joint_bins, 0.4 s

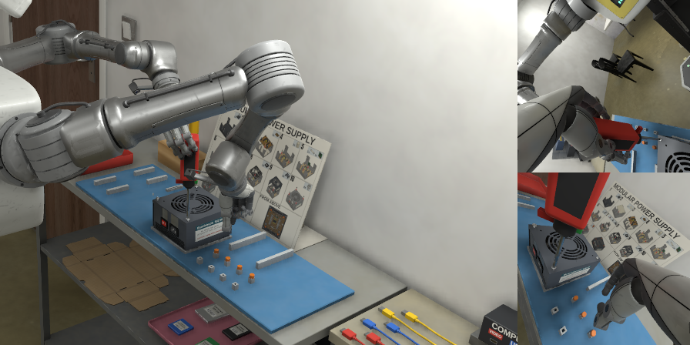R joints 108 59 -126 115 -134 25 -99, 567 -175 119, 0 1 -100, 88 48 0, 6, tips 17 35 122, 18 67 124, 7 47 81, -11 44 71. L joints 79 48 -60 124 105 -50 -53, 503 -63 291, 32 -37 -87, 68 73 -6, 36, tips 14 -21 134, 25 -74 135, 6 -74 136, -11 -73 131. Torso joints 777. Base. Camera -435 -1270 922, 64 65 -41, 74 -67 9

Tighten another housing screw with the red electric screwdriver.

128 128 128 127 128 127 128 16 128 128 128 128 128 128 128 128 128 128 128 128 127 127 127 127 127 128 127 52 128 128 128 128 128 128 128 128 128 128 128 128 128 128 128 128
